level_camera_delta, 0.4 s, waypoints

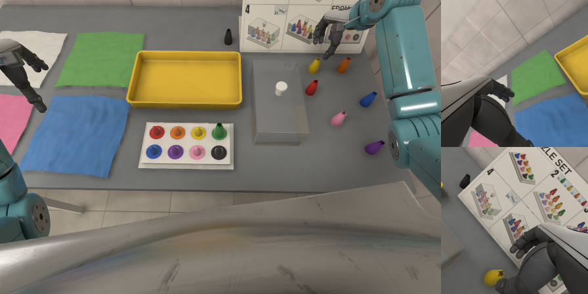R 301 452 525, 0 100 -1, -15 1 99, 51, tips 15 14 124, 21 79 126, 4 80 125. L -389 364 309, 0 100 0, 33 0 -94, 96, tips 15 12 123, 21 -106 124, 4 -106 125. Base. Head -9 66. Camera 547, 0 91 41, 100 0 0

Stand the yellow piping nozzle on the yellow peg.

R505571505501501500501t500500500i500500500m500500500 L500500500 E500500
